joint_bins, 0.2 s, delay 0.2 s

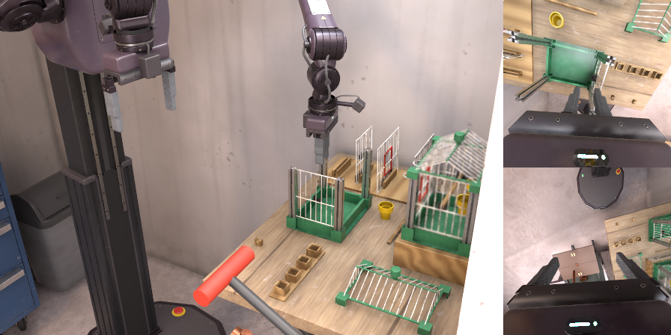R joints 132 46 -117 122 -79 26 162, 404 -184 479, 0 0 -100, 0 100 0, 110. L joints 88 54 -117 97 -61 -4 -31, 453 295 214, 0 0 -100, 31 -95 0, 26. Torso joints 934. Base. Camera 1199 -756 863, -61 64 -47, 74 67 -4

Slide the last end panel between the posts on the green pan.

128 128 128 128 128 127 128 255 123 150 131 117 132 133 148 60 129 128 128 128
